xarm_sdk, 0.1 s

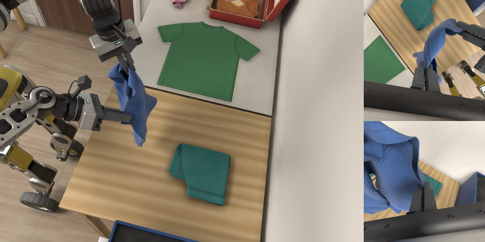R 539 -71 1147, 83 33 -46, 53 -74 42, 3. L 519 39 1216, 26 0 -97, -74 -64 -20, 4. Base. Camera 729 -440 1836, -5 50 -86, 97 23 8
right.set_servo_cartesian([539.2, -70.8, 1147.3, 137.4, -51.5, 71.4])
right.set_gripper_position(23)
left.set_servo_cartesian([518.6, 39.5, 1216.1, -168.2, -9.7, -51.2])
left.set_gripper_position(32)
base.move(0.0, 0.0, 0.0)

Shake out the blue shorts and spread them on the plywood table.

right.set_servo_cartesian([533.3, -79.2, 1151.4, 137.3, -44.0, 71.9])
right.set_gripper_position(0)
left.set_servo_cartesian([516.0, 41.3, 1211.9, -167.6, -8.7, -56.3])
left.set_gripper_position(0)
base.move(0.2, 0.0, 0.0)
